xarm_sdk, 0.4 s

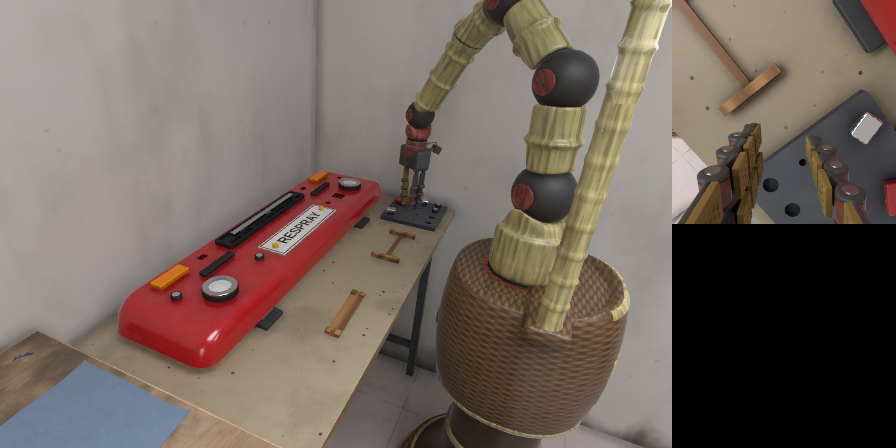R 399 -312 899, 1 1 -100, 82 -58 0, 38. Base. Camera 69 958 1471, 37 -81 -46, -90 -43 3
arm.set_servo_cartesian([399.1, -312.4, 899.2, -179.9, -0.7, 54.9])
arm.set_gripper_position(242)
base.move(0.0, 0.0, 0.0)

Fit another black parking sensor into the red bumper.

arm.set_servo_cartesian([359.4, -407.5, 884.8, -179.8, 0.1, 48.1])
base.move(0.1, 0.0, 0.0)
